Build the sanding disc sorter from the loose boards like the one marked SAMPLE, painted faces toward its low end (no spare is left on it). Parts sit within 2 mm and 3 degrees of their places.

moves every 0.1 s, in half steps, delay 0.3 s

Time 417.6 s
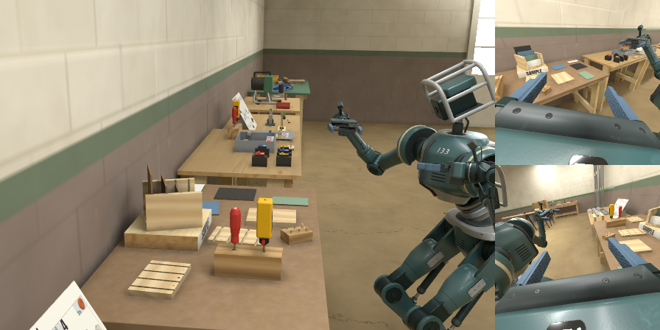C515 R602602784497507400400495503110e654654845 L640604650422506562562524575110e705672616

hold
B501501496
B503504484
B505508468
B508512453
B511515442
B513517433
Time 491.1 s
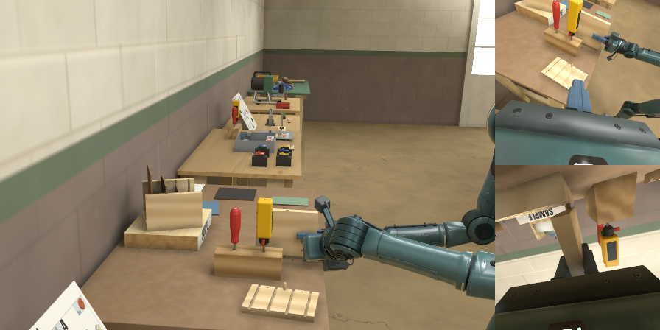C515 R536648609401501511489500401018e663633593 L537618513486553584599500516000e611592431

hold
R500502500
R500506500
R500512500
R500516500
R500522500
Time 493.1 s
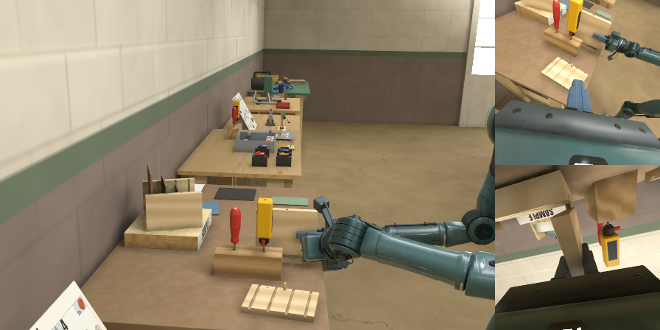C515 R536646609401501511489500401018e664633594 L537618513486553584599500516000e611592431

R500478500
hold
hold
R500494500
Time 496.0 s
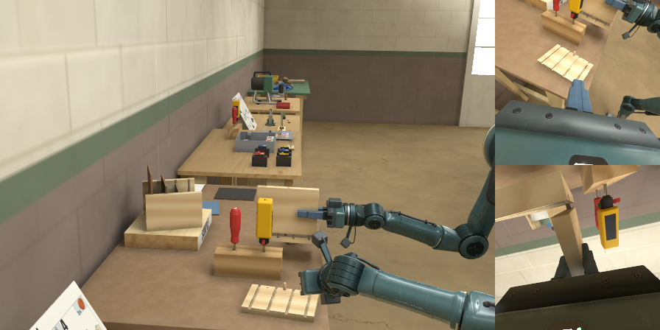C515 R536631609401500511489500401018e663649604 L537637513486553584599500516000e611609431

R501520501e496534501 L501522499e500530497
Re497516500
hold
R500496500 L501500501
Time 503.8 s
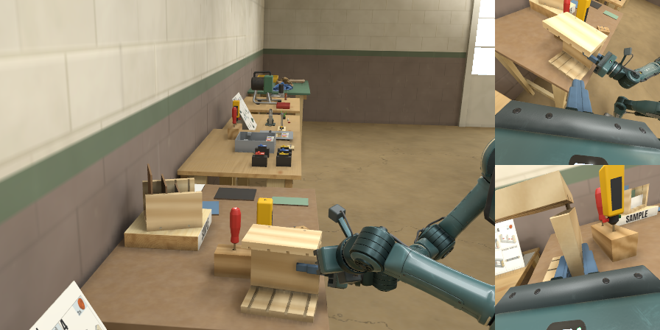C515 R531647558403500526526501597018e636647598 L540618500479553582597500524000e617606419

L472486591493500499500
L472486593493502499500
L471486592493500499500
L469486593494500500500
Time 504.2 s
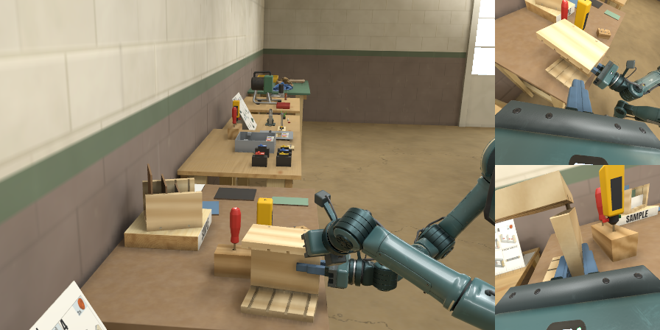C515 R531647558403500526526501597018e636647598 L536615515480556580597500524000e607609428

L472486593494500500500
L472486593494500497500
L471488589494500497500
L473498581494500500500
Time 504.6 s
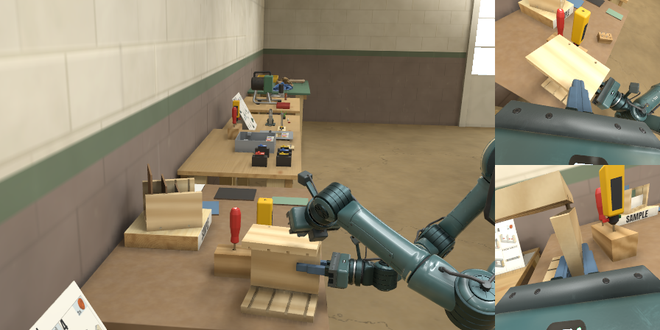C515 R531647558403500526526501597018e636647598 L530612535481561577597500523000e594608444

L479512569
L485526552
L490536538500500500500
L494532523
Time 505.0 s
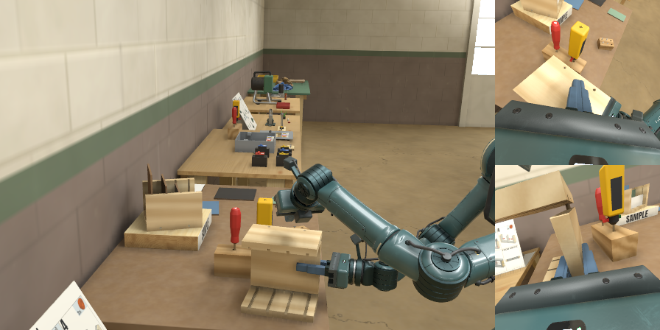C515 R531647558403500526526501597018e636647598 L525611554483564575597500523000e585603461

L496522513
L497512506
hold
hold
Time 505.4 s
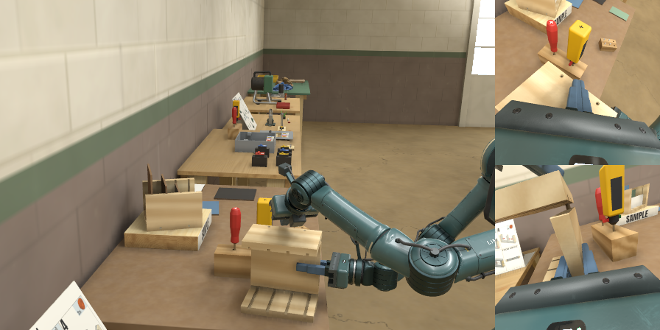C515 R531647558403500526526501597018e636647598 L523617561483564575597500523000e584605469

hold
L500502500
L500506500
L500510500
L500512500
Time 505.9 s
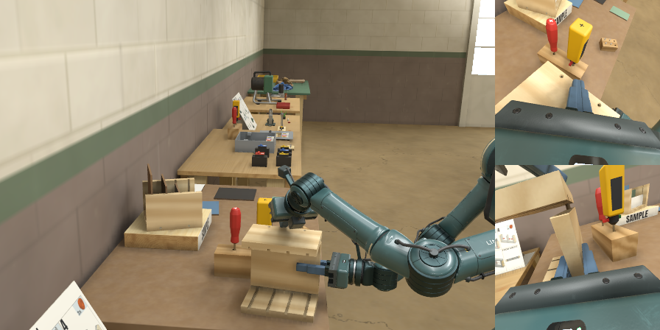C515 R531647558403500526526501597018e636647598 L523618561482564575597500523000e584605470

R500502500 L501514499
R500506500 L501520499
R500510500 L500524500
R500514500 L499530499
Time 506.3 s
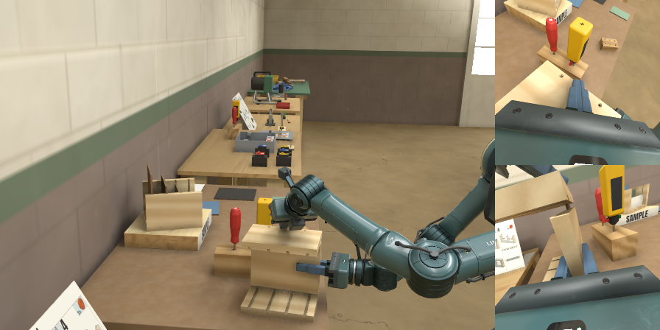C515 R531647558403500525525501597018e636647598 L523619562482564575597500523000e584606469

R500516500 L499534499
R501518501 L499538499
R501520501 L499540499
R500522500 L499542499
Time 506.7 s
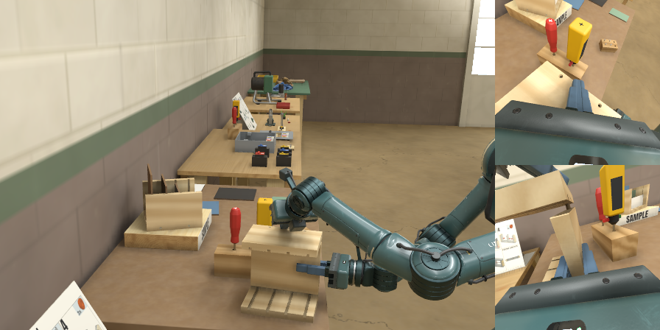C515 R531648558403500525525500597018e636647598 L523620562482562576597501523000e584607469

R500522500 L499542499493500496500
L497544497
L497548497
L497552497
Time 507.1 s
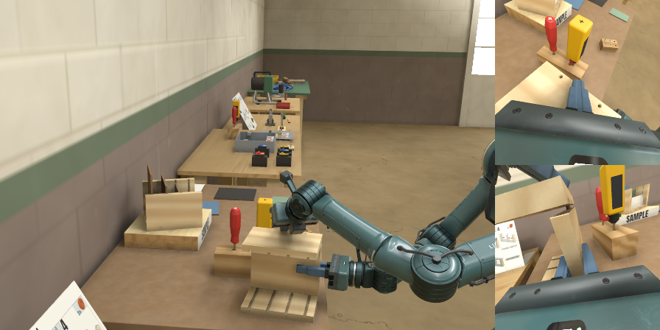C515 R531648557403499525525500597018e636647598 L523621562481562576597501523000e585608469

L499554499
R501522501496500501500 L500556497
L499560496
L499564496
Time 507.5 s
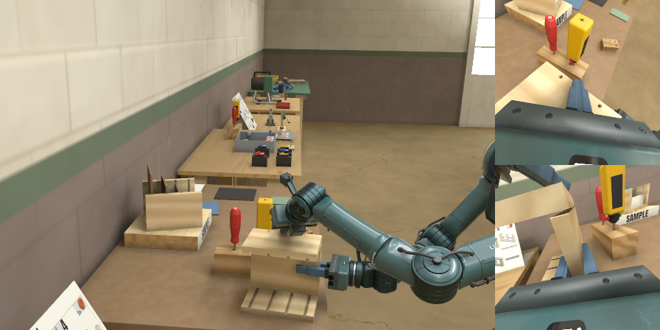C515 R531648558403500525525500597018e636647598 L523622562481561577597502523000e585609469

L497566497
L497570497
R494504500499500501500 L493506501499500499500
L494506500499500499500
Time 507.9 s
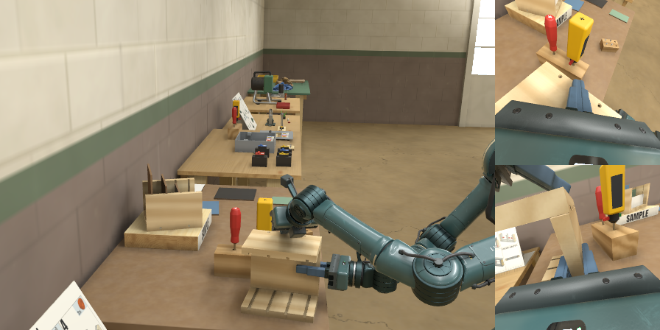C515 R531648558403500525525500597018e636647598 L523623562480560578597502523000e585610468

R496504501499500501500
hold
hold
hold
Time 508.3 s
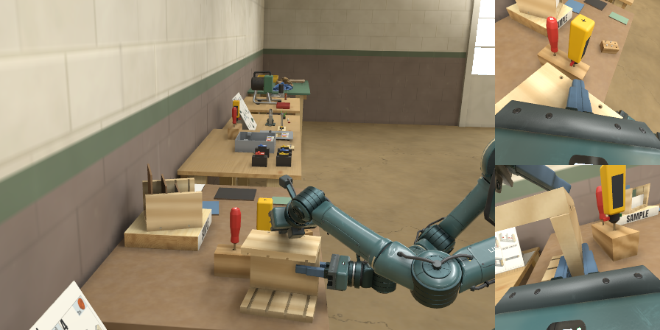C515 R531648557403500525525500597018e636647598 L522623562480559578597502523000e585610468

L500498500
L500488500
L503470492500498500500
R497504503 L510458479500492500540
L522464452499484499540
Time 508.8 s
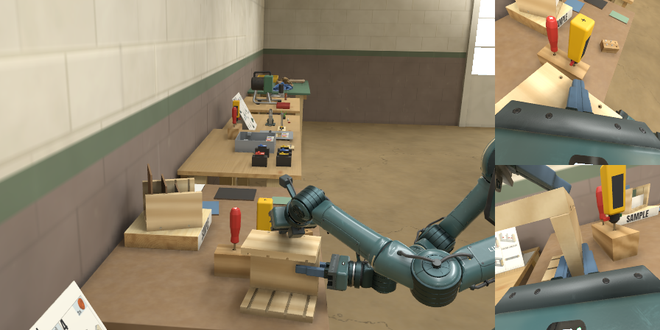C515 R531648557403500525525500597018e636647598 L522623562481560578597502523000e585610468

R497500503496500501500 L535478428499476499540
R503490508487498501500 L542490409501470499540
R510478516476494501500 L548494401501468499540
R524470527465488499500 L552494397501468499540
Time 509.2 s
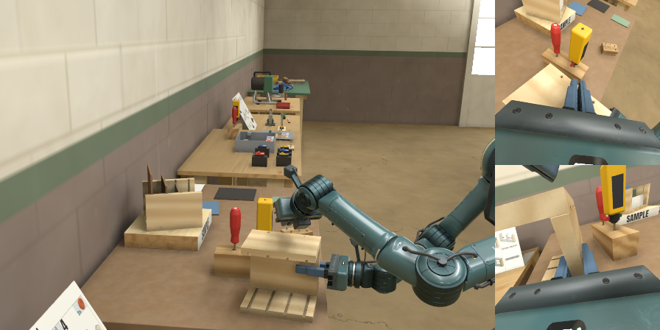C515 R531648557403500525525500597018e636647598 L525615557476560576596502529008e586607462

R535464538458484497500 L555494397503466500500
R543466551456482496500 L551494401503468500500
R547468555456478496500 L546496408503470500500
R550470555456478496500 L535496431501478501500
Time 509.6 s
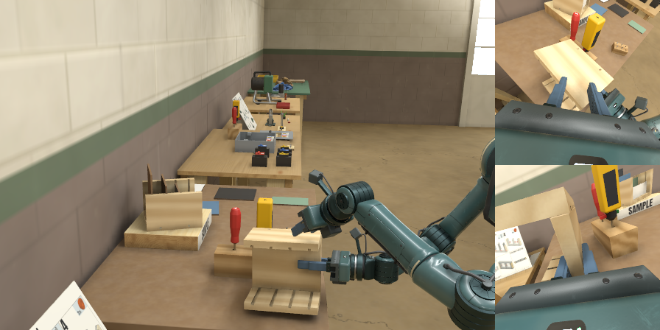C515 R533646561402506520521515597018e639649603 L534614536459560569586501550044e596607439

R550470555455478494500 L524498453501486501500
R548470554455480494500 L510500479
R547470555455480494500 L504502493500498500500
R547474555455480494500
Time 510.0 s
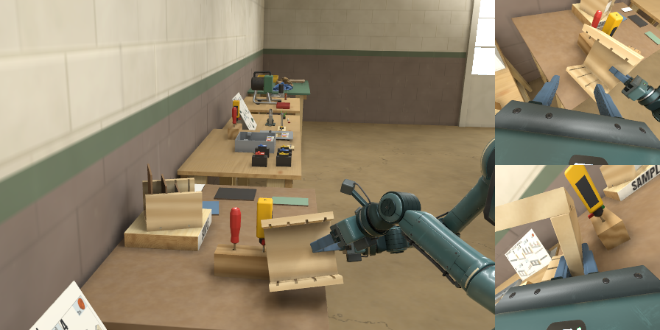C515 R543641571401516501508544589018e650650622 L543613517445558560574500567066e611603422

R547478558453480493500 L500500500
R548484556449478492500
R550488558446478492500
R548494559445478490500
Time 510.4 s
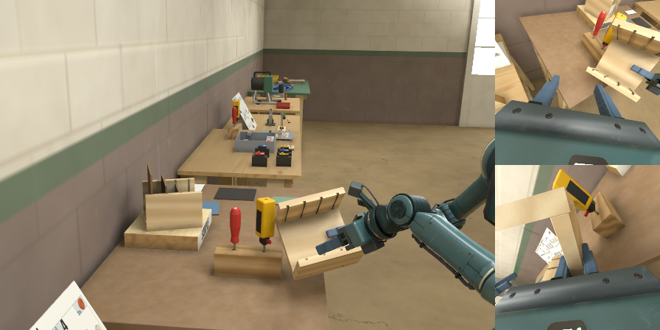C515 R554636582404520479499571571018e662643642 L545613514443558559572500569066e614601420

R548494559445476490500
R545492559448478490500
R543490556452480492500
R531492545463486494500e514438525
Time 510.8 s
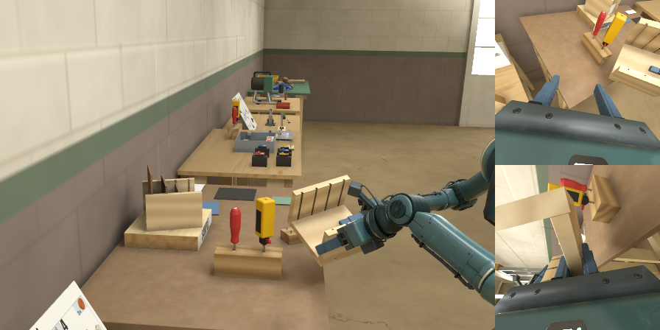C515 R565635594412514456496592538018e677628658 L544613514444558559572500569066e614602420

R518494530476490496500e506462514
R507494516487496499500
hold
hold
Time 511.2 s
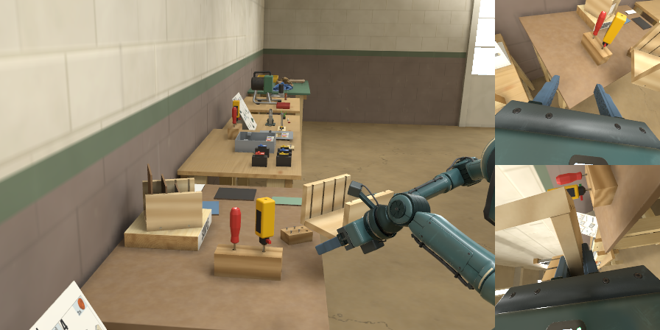C515 R574634604420502440499600505018e684611667 L544613514443558559572500569066e614602420

hold
R500492500 L501496499
R500480500e500486500 L501486499e500486500
R500466500e500470500 L500470500e500470500
R500452500e500460500 L500456500e499458501
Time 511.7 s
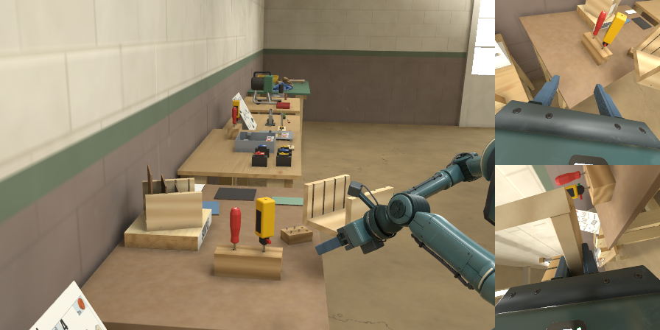C515 R575634606421501438501600501018e684609668 L544613514443558559572500569066e614602420

R500446500497500503500e503456500 L501448499e496456501
R500444500e503456500 L501450499e499456501
R501448499e501456499 L500452500e499456501
R500454500497500503500e501458499 L501458501e500454500
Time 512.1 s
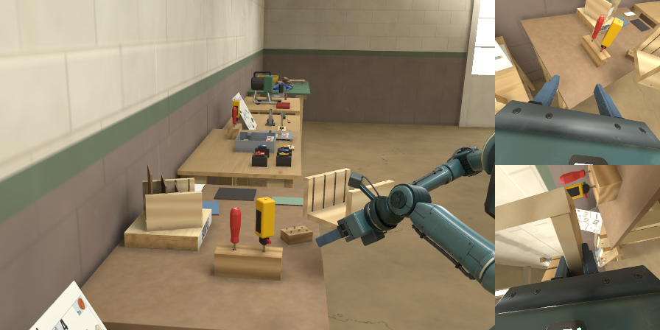C515 R575628606421501439501600501018e684603668 L544607514443558559572500569066e614596420

R500450500e501458499 L500454500e500454500
R500450500e501458499 L501454499e500454500
R501450499e500458500 L501454499e500454500
R500456500e500460500 L503460500e500456500
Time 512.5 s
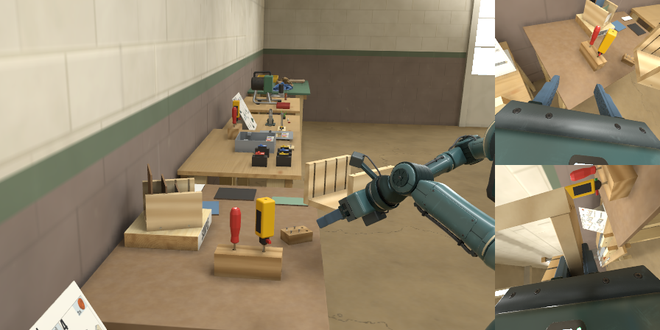C515 R575617606421500439500600500018e684593668 L544597514444558559572500569066e613587420

R500460500e501464499 L500462500e500460500
R500470500e500470497 L500472500e503462500
R501480499e500484497 L500484500
Re500500497
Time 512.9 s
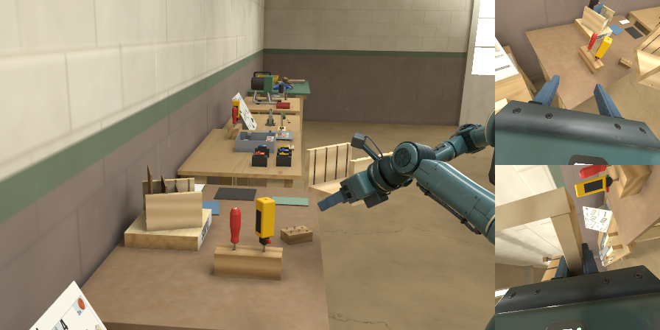C515 R575608606421500439500600500018e684583668 L544587514443558559572500569066e613577420

R499496499
hold
L501498499
hold
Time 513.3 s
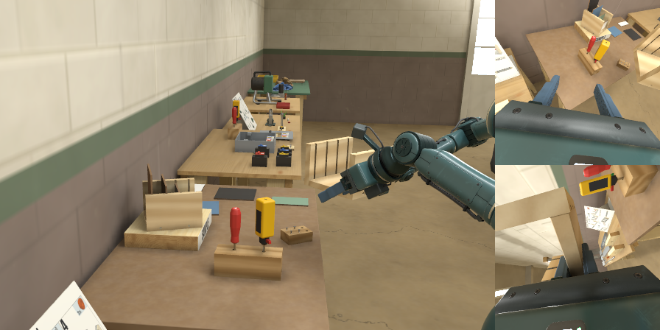C515 R576604606421500439500600500018e684579668 L544584514444558559572500569066e614572420

B502499494
B505496482
B509493466
B512490453
B515487441
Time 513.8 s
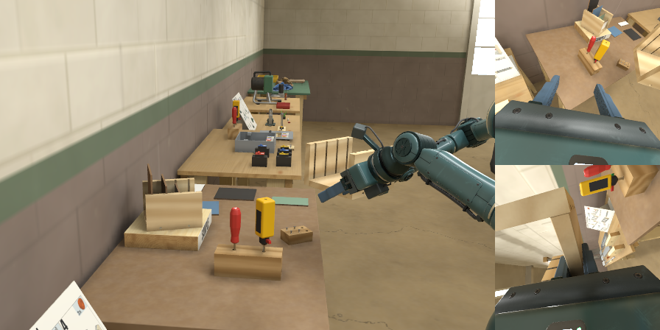C515 R576604607421500439500600500018e684579668 L544584515444558559572500569066e613572420

B517485434
B519484428
B519484427
R501496499497498503500 B518485428
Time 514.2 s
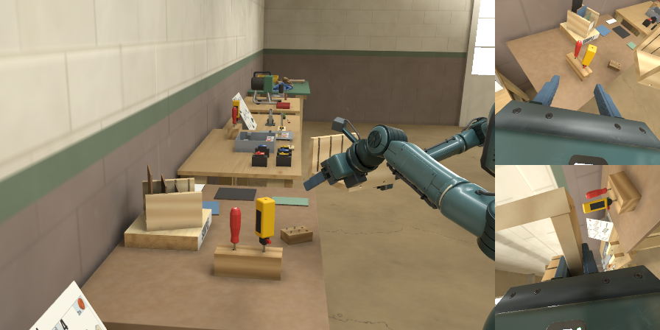C515 R582604625414500450500600500018e698579671 L539584538452558566581500559066e595572435

B517486433
B515488442
B512490454
B508493467
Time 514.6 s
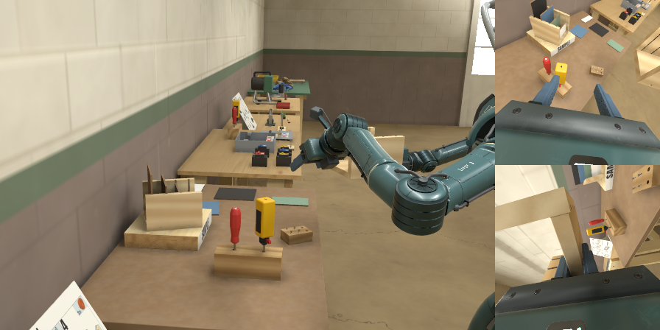C515 R598604653405500469500600499018e721579674 L537584578467558575591500540066e570572465

B504496482
hold
hold
hold
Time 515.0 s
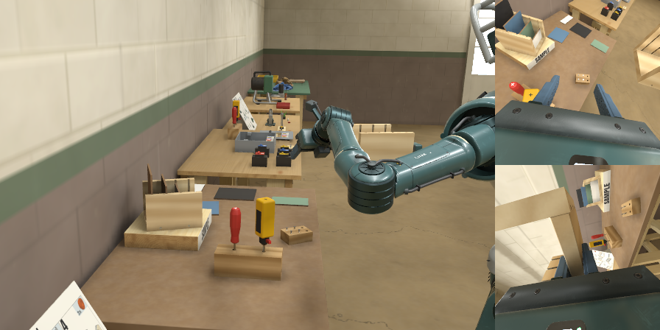C515 R612604670402500483500600499018e736579672 L540584604478558578596500527066e557572488

hold
hold
R501496499 L497502497497498494500
L493506496497498486500
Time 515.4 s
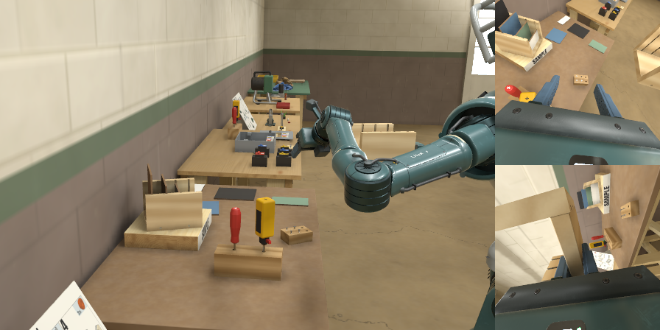C515 R612604670401500483500600499018e737579672 L541584605479558579597500526066e556572489

R500496500 L487512493493494470500
L480518489486492458500
L473522487481488448500
L470526485479486445500
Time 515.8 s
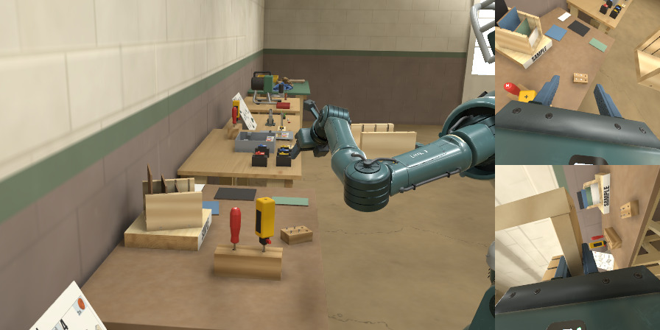C515 R613604670401500484500600499018e737579672 L540584605481560578596496527066e556572489

L467528482473482445500
L465530482467478451500
L463530480462472459500
L459530479457466466500
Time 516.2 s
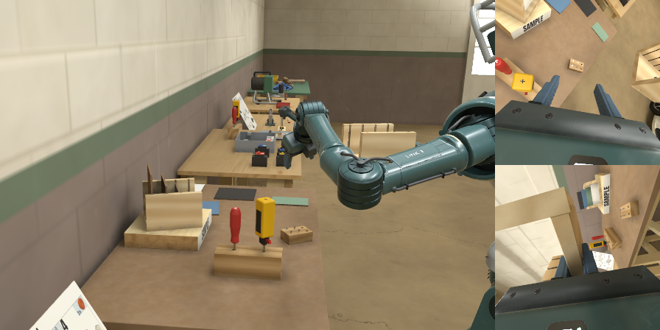C515 R613604670401500484500600499018e737579672 L535589602499574568587467537066e554573496

L456530476456462476500
L458530478456460485500
L456528479455456494500
L456524479456454502500
